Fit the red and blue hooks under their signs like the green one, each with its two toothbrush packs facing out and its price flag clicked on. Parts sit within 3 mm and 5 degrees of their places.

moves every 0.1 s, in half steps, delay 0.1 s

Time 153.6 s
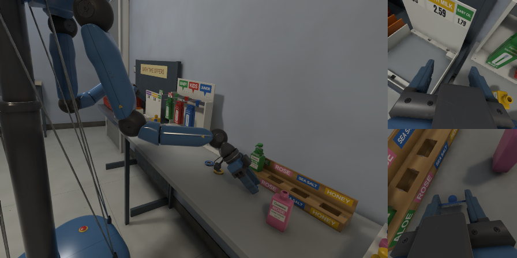C516 R570591407570567475463504407051e449548418 L412553598543558569585500447074e348552496

R455450575515472495500
R450450584515470495500
R449448589513470494500
R449446586511470493500
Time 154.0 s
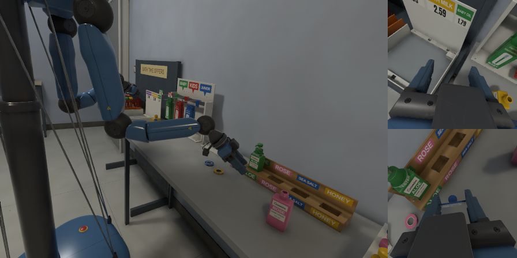C516 R559580425575566498484515402051e436551418 L412553598543557569585500447074e348552496

R447446585507470492500
R447446585504472493500
R447446585501472494500
R448446583500472493500
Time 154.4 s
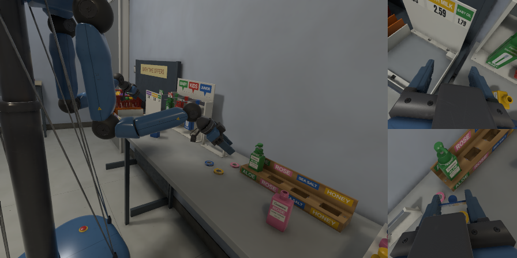C516 R547567443577561516506518402051e426552418 L412553598543557569585500447074e348552496

R448446583499472495500
R445446584498472496500
R445446584496474495500
R445448584493474496500
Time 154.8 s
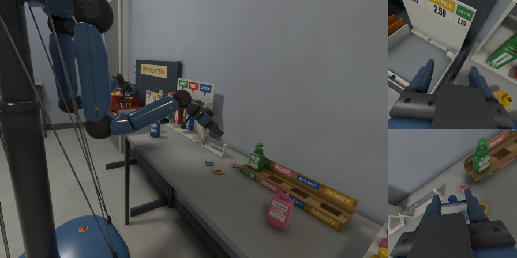C516 R535555462575559531527515405051e422552417 L412553598543557569585500447074e348552496

R445450584490472497500
R446452587489472496500
R446454587488474498500
R444454586488474500500
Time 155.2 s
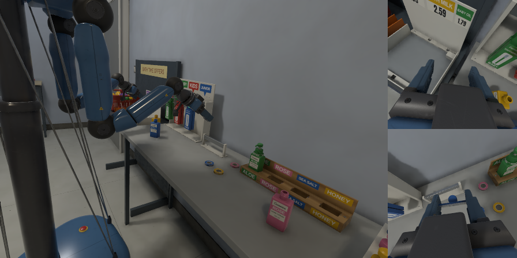C516 R522545480569560540546506411051e425552419 L412553598543557569585500447074e348552496

R444456586488476500500
R446460587490484501500
R445462588495490501500
R447466589497494501500
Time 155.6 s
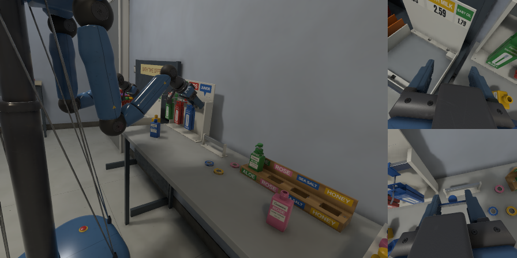C516 R510536500563563544557500418051e432550429 L412553598543558570585500447074e348552496

R447470589
R447476592
R449482593
R453490591
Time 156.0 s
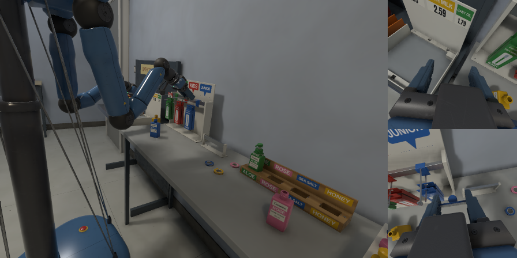C516 R498530520563564544558500418051e434547442 L412553598543558570585500447074e348552496

R457496584
R469500563
R480502539
R492500518
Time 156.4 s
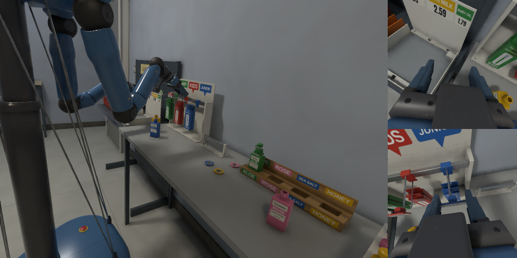C516 R491530535563564544558500418051e433544451 L412553598543558569585500447074e348552496

R498500503
hold
hold
hold
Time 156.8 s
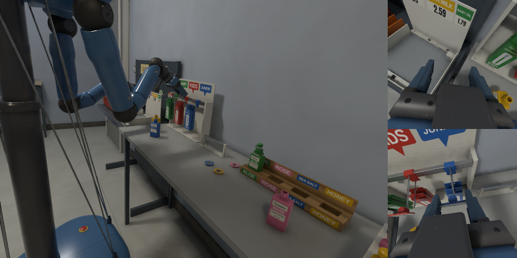C516 R491530535563564545558500419051e433544451 L412553598543558569585500447074e348552496

hold
R500502500
R500506500
R499512497
R499516497
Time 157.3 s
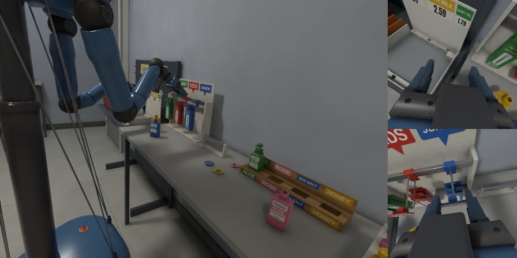C516 R491532535563564545558500419051e433545450 L412553598543558569585500447074e348552496

R500516500
R500514500
R500512500
R500506500
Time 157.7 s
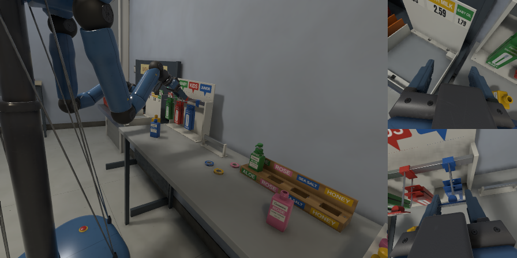C516 R491535535563564545558500419051e432545448 L412553598543558569585500447074e348552496

R500502500
hold
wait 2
R500502500
R500508500
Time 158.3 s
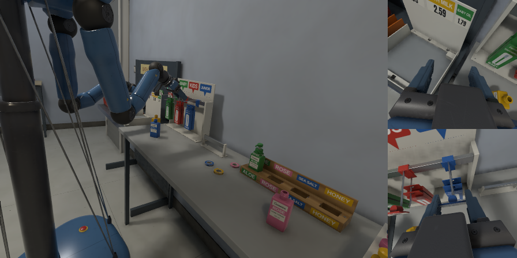C516 R491536535563564545558500419051e432546448 L412553598543558569585500447074e348552496

R500516500
R500520500
R500522500
R502524501
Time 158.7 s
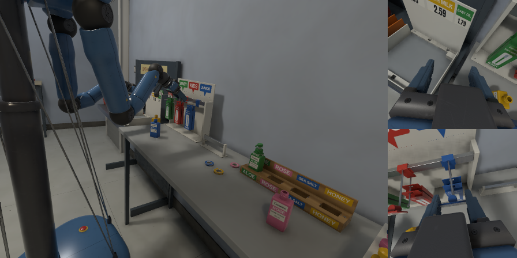C516 R491537535564562545558500419051e432546447 L412553598543557570585500447074e348552496

hold
R502520501
R502516501
R502510501
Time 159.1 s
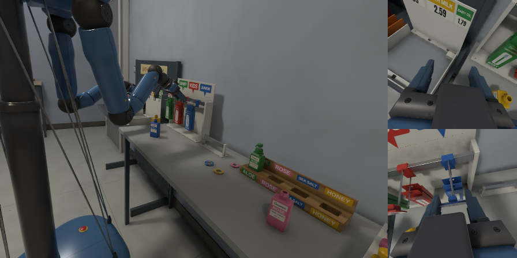C516 R491538535564561546558500419051e431546446 L411553598543557570585500447074e348552495

R502500501
R500492500
R500490500
R500488500
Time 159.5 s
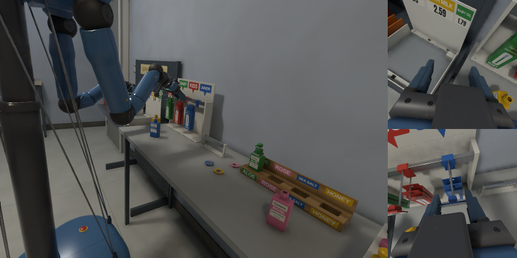C516 R491537535563564545558500419051e432546448 L412553598543558569585500447074e348552496

hold
hold
hold
hold
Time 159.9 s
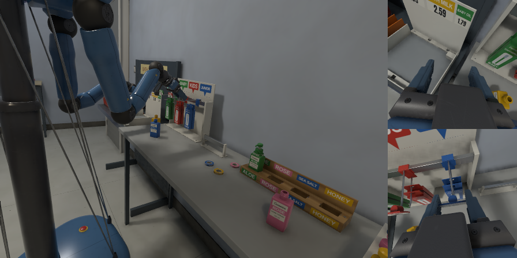C516 R491535535563564545558500419051e432545448 L412553598543557569585500447074e348552496

R500500500
R500502500
R501506498
R501506498500500500521
hold
